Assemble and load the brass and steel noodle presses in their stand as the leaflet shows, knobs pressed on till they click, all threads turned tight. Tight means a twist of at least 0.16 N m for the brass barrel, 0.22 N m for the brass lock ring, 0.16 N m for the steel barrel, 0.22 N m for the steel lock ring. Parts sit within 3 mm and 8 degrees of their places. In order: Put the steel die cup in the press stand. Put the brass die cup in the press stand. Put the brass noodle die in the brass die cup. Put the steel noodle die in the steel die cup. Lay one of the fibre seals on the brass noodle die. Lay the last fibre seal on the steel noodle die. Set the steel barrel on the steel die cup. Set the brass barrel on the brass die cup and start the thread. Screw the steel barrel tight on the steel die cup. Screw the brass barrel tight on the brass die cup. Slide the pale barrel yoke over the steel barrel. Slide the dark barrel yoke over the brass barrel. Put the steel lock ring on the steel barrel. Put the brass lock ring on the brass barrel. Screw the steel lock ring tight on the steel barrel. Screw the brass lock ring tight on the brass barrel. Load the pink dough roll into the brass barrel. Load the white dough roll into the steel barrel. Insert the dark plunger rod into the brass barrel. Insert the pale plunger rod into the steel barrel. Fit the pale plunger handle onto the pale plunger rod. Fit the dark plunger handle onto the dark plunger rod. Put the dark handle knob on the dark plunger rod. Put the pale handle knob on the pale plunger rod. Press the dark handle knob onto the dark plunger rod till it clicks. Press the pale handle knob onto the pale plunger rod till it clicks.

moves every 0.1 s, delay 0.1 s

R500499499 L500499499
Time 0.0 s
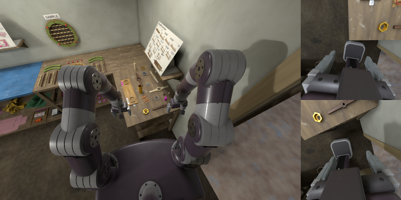C554 R546657337500600501598500519094e546540302 L452671336500600500598500518094e453552303 E490555

R494491498 L499491496
R485479497501500500500 L498478492501500500500
R474466496502500500500 L497463486
R466456495502500500500 L497452482502500500500
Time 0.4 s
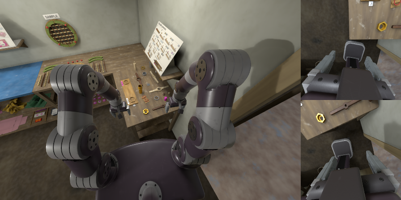C554 R542651336500600502598500519094e544538297 L452665333500600501598500518094e452549299 E490555

R464452495502500501500 L496445480
R466454495 L496444480501500500500
R471463496501500501500 L496447482501500500500
R479473498 L497452484
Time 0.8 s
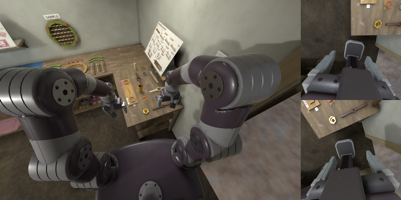C554 R528632335500600505598499518094e542532283 L450642326500600504598500518094e452536279 E490555

R487483499 L498460487500500501500
L498470490
L499482494500500500500
hold
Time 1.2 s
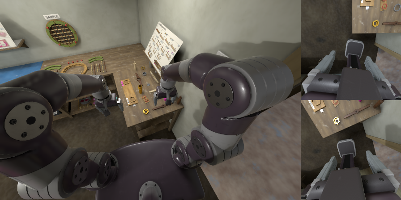C554 R523626334499600505598500518094e542531278 L449627321499600506598500518094e452531262 E490555

L500498500
L500499500
R500499499
hold
hold
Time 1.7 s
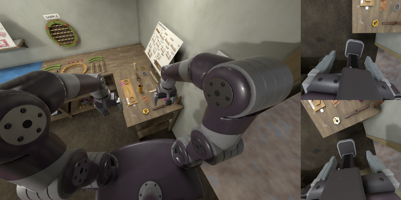C554 R523626334499600505598500518094e542531278 L449626321499600505598500518094e452530260 E490555

hold
hold
B500503498
B499510492
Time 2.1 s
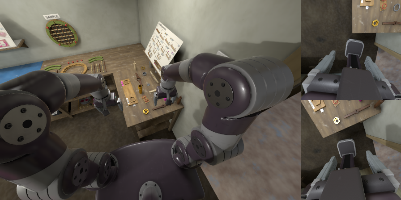C554 R523626334499600505598500518094e542531278 L449626321499600505598500518094e452530260 E490555

B498520483
B498530474
B497540467
B497547460
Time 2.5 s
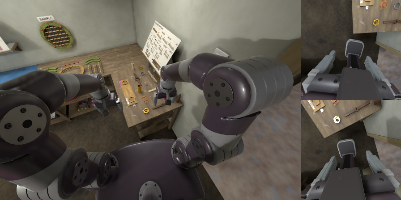C554 R522626334499600505598500518094e542531279 L448626320499600505598500518094e452530260 E490555

B497555453
B497560449
B496566445
B497568443
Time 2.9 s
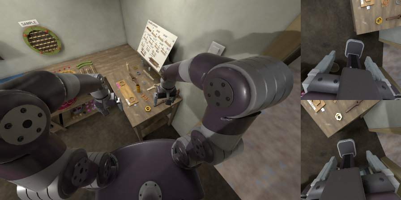C554 R523626334499600505598500518094e544531280 L449626321499600505598500519094e454530260 E490555

B497570442
B497569442
B496568443
B497564446
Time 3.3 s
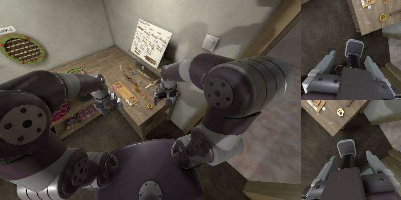C554 R523626334499600505598500518094e545531280 L449626321499600505598500518094e456530261 E490555

B497559450
B497553454
B497545461
B498538469
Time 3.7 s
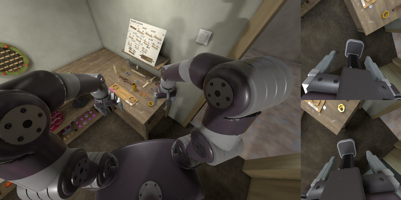C554 R523626334499600505598500518094e545531280 L450626321499600505598500518094e455530261 E490555

B498528477
B498518485
B499508493
B501504497
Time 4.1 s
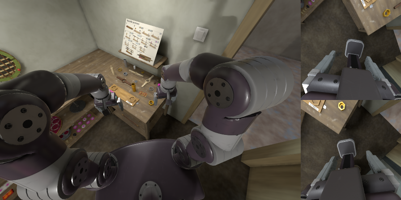C554 R524626334499600505598500518094e544531278 L450626321499600505598500518094e454530261 E490555

B503507495
B505514491
B507521487
B509527482
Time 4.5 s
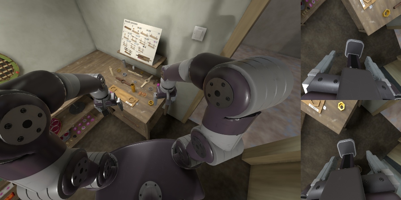C554 R522626334499600505598501518094e541531278 L449626321499600505598500519094e451530260 E490555

B511532478
B513538474
B515543471
B517548468
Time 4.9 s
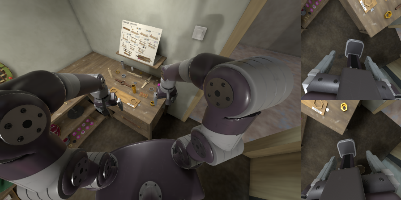C554 R523626334499600505598500518094e543531278 L449626321499600505598500519094e454530260 E490555

B519552466
B521556463
B522560459
B523563457
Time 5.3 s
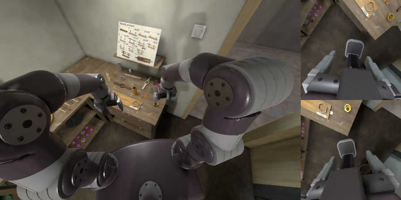C554 R523626334499600505598500518094e544531279 L449626321499600505598500518094e455530260 E490555

B524565456
B525567455
B525568454
B526570453
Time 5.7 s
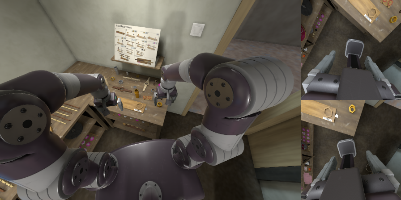C554 R523626334499600505598500518094e545531279 L449626321499600505598500518094e456530259 E490555

B526570453
B526570453
B525568454
B525566455
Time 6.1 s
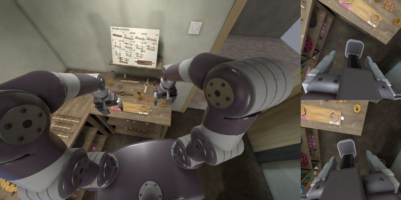C554 R523626334499600505598500518094e545531278 L449626321499600505598500518094e456530259 E490555

B524565456
B523563458
B522559460
B520555463
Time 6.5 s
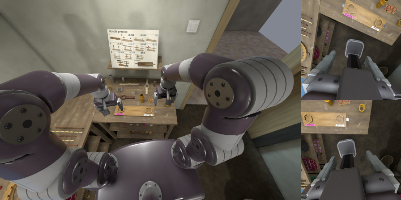C554 R523626334499600505598500518094e545531278 L450626321499600505598500518094e456530259 E490555

B518552465
B517548468
B515542472
B513537475
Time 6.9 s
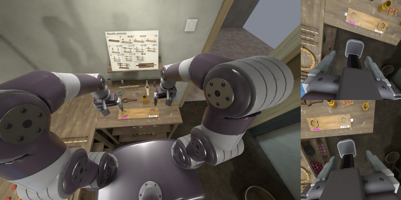C554 R523626334499600505598500518094e545531278 L450626321499600505598500518094e455530260 E490555

B511531479
B509526483
B507520487
B505514491
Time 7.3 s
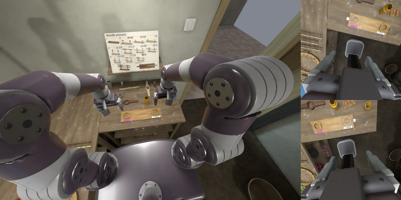C554 R523626334499600505598500518094e544531278 L450627321499600505598500518094e454530260 E490555

B502507495
hold
hold
hold
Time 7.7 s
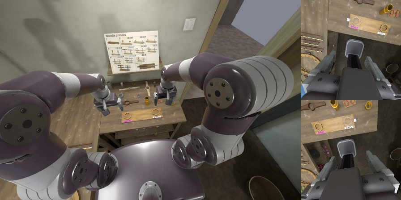C554 R523626334499600505598500518094e543531278 L450627321499600505598500518094e453530260 E490555

hold
hold
B501500500
B508500499
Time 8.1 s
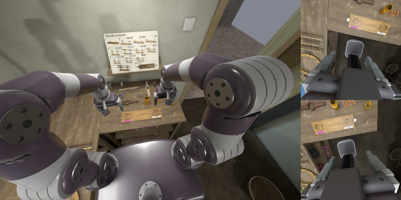C554 R523626334499600505598500518094e542531278 L449626321499600505598500518094e452530260 E490555

B522500499
B537500498
B548501497
B554501497
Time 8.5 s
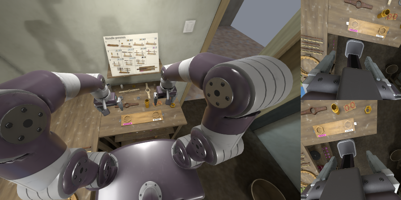C554 R523626336499600506598500518094e542531279 L449626322499600506598500518094e452530261 E490555

B554500497
B548500498
B538500498
B523500499
